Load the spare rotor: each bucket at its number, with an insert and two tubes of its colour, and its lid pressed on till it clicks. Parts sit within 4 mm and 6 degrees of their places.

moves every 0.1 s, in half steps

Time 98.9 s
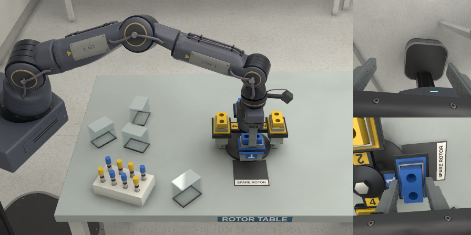C540 R542727495501600500496500400041e468651518 L344666651500600500589500455110e288595597

hold
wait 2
R496480497
R492462497500498500485
R475458494500496500500
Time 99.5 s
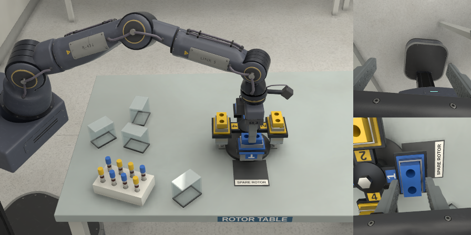C540 R541722495501600500497500400041e468649518 L344666651500600500589500455110e288595597

R451468489500492500500
R424474480498488500500e464416523
R403482475498484502500
R390488475500482502500
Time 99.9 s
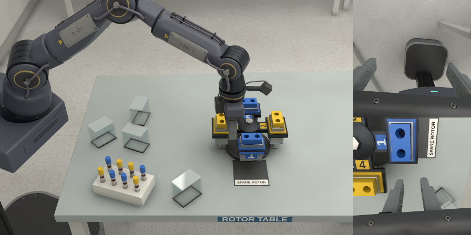C540 R525718491501600499506499400026e460631522 L344666651500600500589500455110e288596597

R388492475500482502500
R387496473500482502500
R389500473500482502500
R389506473500482500500
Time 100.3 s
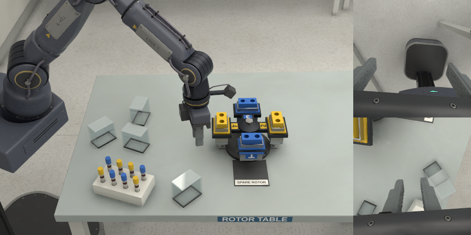C540 R501718485501600499520499402026e448615520 L344666651500600500589500455110e288596597

R393510474500482500500
R389516473500482502500
R391520473500484502500
R395524474500484502500
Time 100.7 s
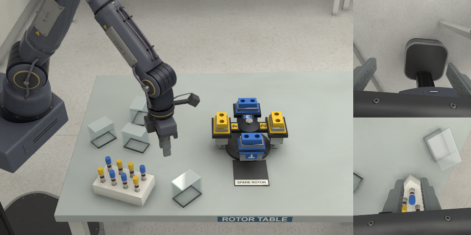C540 R478722479500600499532499405026e437607515 L344666651500600500589500455110e288596597

R404524477500484502500
R428518483500488500500
R451512487500492500500
R475506492
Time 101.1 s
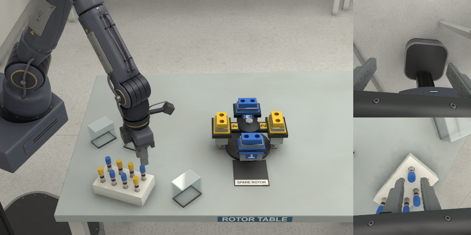C540 R465726476500600499540499408026e433605512 L344666651500600500589500455110e288596597

hold
hold
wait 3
R500500500
hold
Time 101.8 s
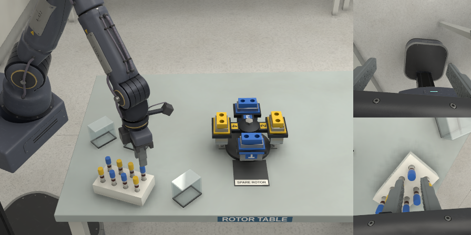C540 R465726476500600499540499408026e433605511 L344666651500600500589500455110e288596597

hold
hold
R498512500502500500500
R498526500
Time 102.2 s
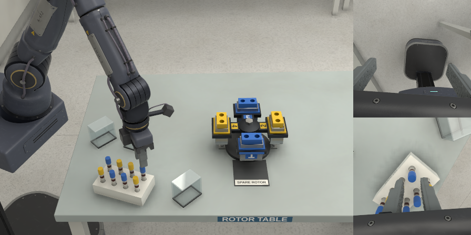C540 R465728476500600500540500408026e434605511 L344666651500600500589500455110e288596597

R498536500
R496536499
R496532499
R496526499
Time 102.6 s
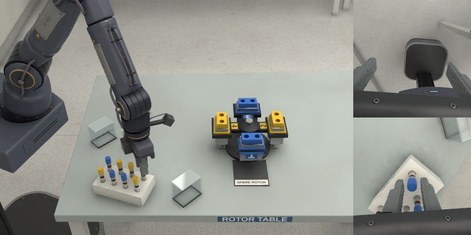C540 R464735476500600500540500408026e440610510 L344666651500600500589500455110e288596597

R498514500
hold
hold
R498498498500500498481
hold
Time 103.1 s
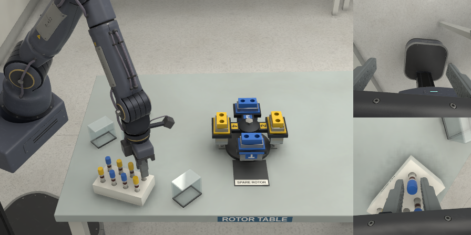C540 R464737476500600500540500408026e441611509 L344666651500600500589500455110e288596597

hold
hold
hold
hold
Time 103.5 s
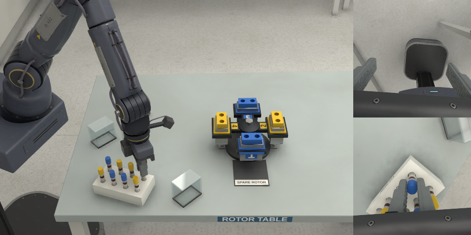C540 R464737476500600500540500408014e441611509 L344666651500600500589500455110e288596597

hold
hold
R500480500
R500462500
R498448500
